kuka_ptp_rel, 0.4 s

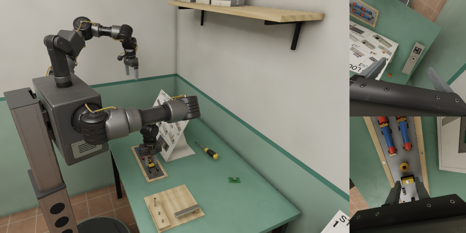R joints 91 15 -119 126 -65 -15 -59, 366 -134 36, 0 0 -100, 97 -24 0, 37. L joints 138 31 -134 93 -74 39 141, 538 335 365, 0 0 -100, 0 100 0, 110. Torso joints 744. Base. Camera -161 -1008 874, 54 69 -48, 79 -62 1

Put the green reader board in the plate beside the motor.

R: PTP_REL {A1 6.63, A2 0.56, A3 2.98, A4 4.54, A5 -1.04, A6 6.15, A7 3.97}
L: PTP_REL {A1 0.21, A2 -0.30, A3 -0.11, A4 -0.49, A5 -0.25, A6 0.44, A7 -0.40}
SET_torso({t1 -3.2})
